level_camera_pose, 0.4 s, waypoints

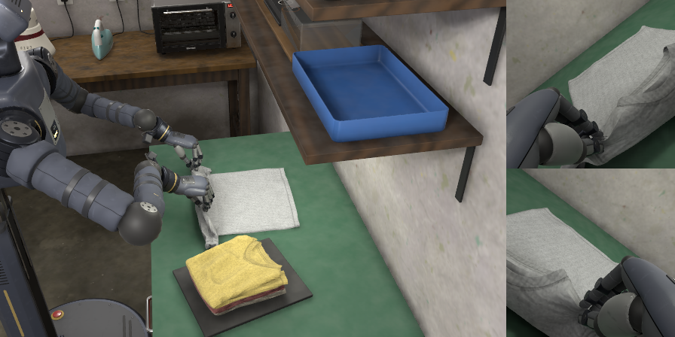R -171 976 1260, 20 97 17, 93 -24 28, 0, tips 14 39 125, 19 53 126, 3 52 126, -12 47 122, -27 49 109. L -219 991 1476, 24 97 -11, -97 24 -1, 0, tips 16 -41 126, 22 -54 127, 4 -51 127, -13 -47 121, -28 -49 109. Base. Camera 1856, -1 56 83, 100 2 0
R457744565520597517593476528000t500500500i500500500m500500500r500500500l500500500 L445748619524597489403524499000t500500500i500500500m500500500r500500500l500500500 B500500500

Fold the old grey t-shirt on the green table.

R450746563530593519590465527000t503525490i500485494m501491495 L441749618535593489406535499000t502475489i498516494m500509495r500499501
